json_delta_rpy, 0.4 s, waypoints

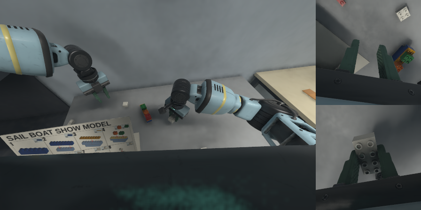R 424 -101 97, 0 1 -100, 73 69 1, 31. L 491 256 196, -3 -3 -100, 65 -76 0, 32. Base. Head -2 54. Camera 142 -3 603, 59 -2 -81, -4 -100 0

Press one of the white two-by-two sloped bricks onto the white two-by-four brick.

{"right": {"position": {"x": 36.0, "y": 107.2, "z": 14.9}, "rotation": {"roll": -0.1, "pitch": 0.2, "yaw": 38.4}, "grip": 0.00}, "left": {"position": {"x": 17.6, "y": 86.8, "z": -61.9}, "rotation": {"roll": -4.6, "pitch": 5.1, "yaw": 11.9}, "grip": 0.46}, "base": {"forward": 0.0, "left": -0.1, "turn_left": 0.0}, "head": {"pan": 0.1, "tilt": 0.0}}
